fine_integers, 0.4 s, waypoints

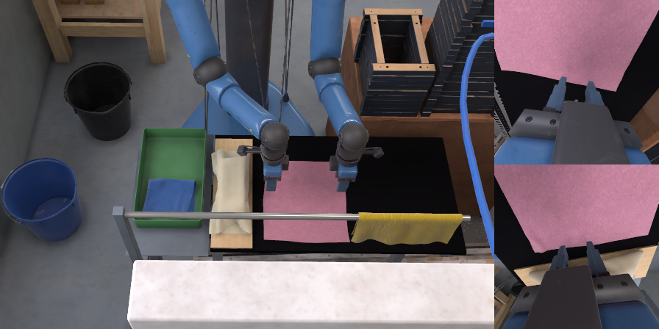R 489 67 52, 4 -1 -100, 100 0 4, 38. L 489 278 51, 3 0 -100, -100 1 -3, 39. Base. Camera 1361 -18 1542, -53 1 -85, 0 100 1
48933,6699,5224,21960,22015,354,3841,48903,27751,5145,-22005,22134,-405,3911,0,0,0

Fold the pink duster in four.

51272,6691,4672,22223,22154,-9,3841,51530,27742,4578,-22174,22289,-98,3911,18,3,-1
